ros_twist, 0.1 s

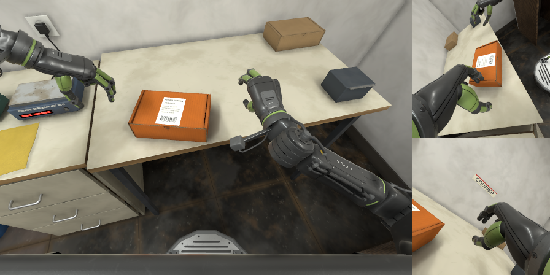R 499 -110 158, 76 14 -63, 61 15 78, 40, tips 15 19 125, 24 74 126, 7 74 125, -10 40 66, -21 39 60. L 452 294 173, -1 0 -100, -41 91 0, 60, tips 15 -9 125, 23 -84 126, 6 -84 126, -10 -40 66, -21 -39 60. Base. Head 0 55. Camera 94 1 514, 57 0 -82, 0 -100 0

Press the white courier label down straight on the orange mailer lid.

finished: true
